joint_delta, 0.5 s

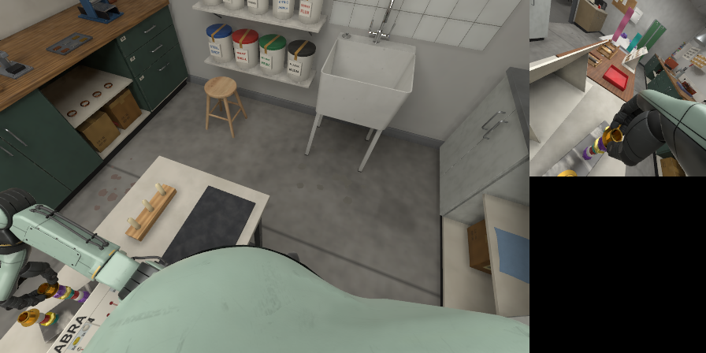R joints -46 34 83 40 -110 -70, 386 495 202, 0 0 -100, -68 74 0, 21, tips 20 35 148, 31 76 150, 8 76 149, -13 48 75. Torso joints 766. Base. Camera 99 -22 878, 53 -18 -83, -32 -95 0

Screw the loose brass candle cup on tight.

R460378711299655937485t501510498i500495498m500497499r500501494 B500500500
